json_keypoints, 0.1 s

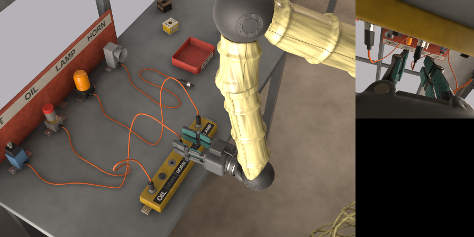R 659 -180 937, 90 -43 -6, 43 90 0, 39. Camera 561 513 1953, 10 -60 -79, -99 -11 -4
{"arm": {"points": [550.9, -128.5, 944.3, 646.3, -206.8, 936.9, 671.8, -153.0, 936.7]}}

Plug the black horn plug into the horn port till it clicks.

{"arm": {"points": [551.0, -128.4, 944.2, 646.3, -206.8, 936.8, 671.9, -152.8, 936.5]}}
